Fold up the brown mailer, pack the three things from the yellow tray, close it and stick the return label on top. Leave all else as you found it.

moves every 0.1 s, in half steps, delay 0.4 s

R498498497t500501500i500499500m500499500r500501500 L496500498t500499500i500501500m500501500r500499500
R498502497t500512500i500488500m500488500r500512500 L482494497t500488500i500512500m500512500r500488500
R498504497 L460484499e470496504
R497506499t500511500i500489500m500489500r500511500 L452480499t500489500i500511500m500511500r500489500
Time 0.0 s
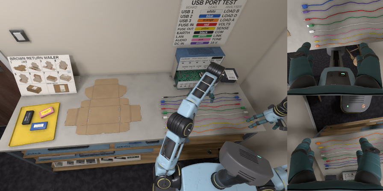C554 R666694347500600500400500506111t519434631i519566631m481566631r481434631e700675289 L582682382500600500600500494111t519566631i519434631m481434631r481566631e539656326

Rt500510499i500490499m500490499r500510499 L462484500t500489500i500511500m500511500r500489500
Rt500511500i500490500m500490500r500510500 Lt500489500i500511500m500511500r500489500
Rt500511500i500489500m500489500r500511500 Lt500489500i500511500m500511500r500489500
Rt500512500i500489500m500489500r500511500 L498500497t500489500i500511500m500511500r500489500
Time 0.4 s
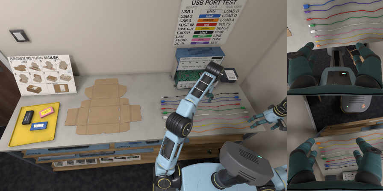C554 R666694347500600500400500506094t519445631i519556632m481556632r481444632e700675289 L580680382500600500600500494095t519555631i519444631m481444631r481556631e538656326

Rt500512500i500489500m500489500r500511500 Lt500489500i500511500m500511500r500489500
Rt500512500i500489500m500489500r500511500 Lt500489500i500511500m500511500r500489500
Rt500512500i500489500m500489500r500511500 Lt500488500i500511500m500511500r500489500
Rt500505500i500488500m500488500r500512500 Lt500495500i500512500m500512500r500488500
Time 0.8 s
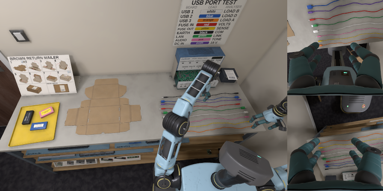C554 R666695347500600500400500506071t519457631i519545631m481545631r481455631e700675289 L576679383500600500600500494071t519543631i519455631m481455631r481545631e534655326

Rt500505500i500495500m500495500r500505500 Lt500494500i500505500m500505500r500495500
R498498497i500494500m500494500r500506500 L497498495i500506499m500506499r500494499
R497498495t500505499i500495499m500495499r500505499 Lt500494499i500506499m500506499r500494499
Rt500509497i500486496m500486496r500514496 Lt500490497i500514496m500514496r500486496
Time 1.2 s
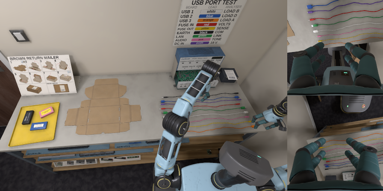C554 R666695347500600500400500506042t519473631i519531632m481531632r481469632e700675289 L576679383500600500600500494043t519528632i519469632m481469632r481531632e534655326

Rt500499500i500499500m500499500r500501500 Lt500500499i500501500m500501500r500499500
Rt500497501 Lt500503501
hold
hold
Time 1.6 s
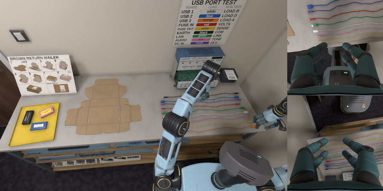C554 R666695347500600500400500506033t519476631i519525631m481525631r481475631e700675289 L576679382500600500600500494032t519524631i519475631m481475631r481525631e534655326

R496498498i500501500m500501500r500499500
R496494498 L496494498
R496486498e500488504 L496486498e501488502
R499474498e500478504 L496476498e501476502
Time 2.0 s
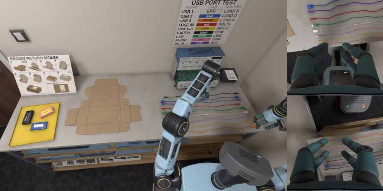C554 R666695347500600500400500506033t519475631i519525631m481525631r481475631e701675289 L576679382500600500600500494033t519525631i519476631m481476631r481524631e534655326

R499464498e501466502 L498464497e498462501
R498452497e501454502 L498454497e500454500
R496442498e498446501 L498444497e504448502
R496432498e497438502 L496434498e508448505
R497428499e495436503 L496430498e512450504
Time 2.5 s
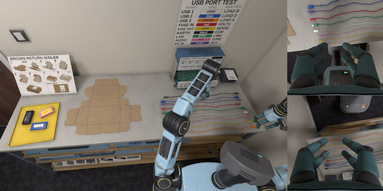C554 R666692347500600500400500506033t519475631i519525631m481525631r481475631e701674289 L576677382500600500600500494033t519525631i519475631m481475631r481525631e534654326

R499432498e497438502 L496432498e510450505
R498438497e498442501 L499438498e507448503
R498442497e500442500 L498442497e502444503
R498442497e500442500 L498444497e501444502
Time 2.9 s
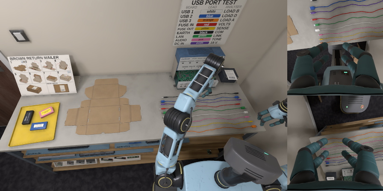C554 R666683347500600500400500506033t519475631i519525631m481525631r481475631e700666290 L576668382500600500600500494033t519525631i519475631m481475631r481525631e534646326

R497444499e500444500 L498444497e500444500
R496442498e499442503 L496442498e501444502
R496440498e499442503 L496440498e504444502
R498440497e498442501 L496442498e501444502
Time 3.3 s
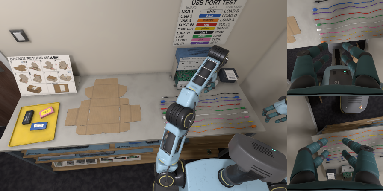C554 R666672347500600500400500506033t519475631i519525631m481525631r481475631e700654290 L576657382500600500600500494033t519525631i519475631m481475631r481525631e535635326

R499442498e500444500 L498444497e501444502
R499442498e498442501 L498444497e501444502
R496442498e501442502 L498444497e501444502
R496440498e498442501 L496442498e502444503
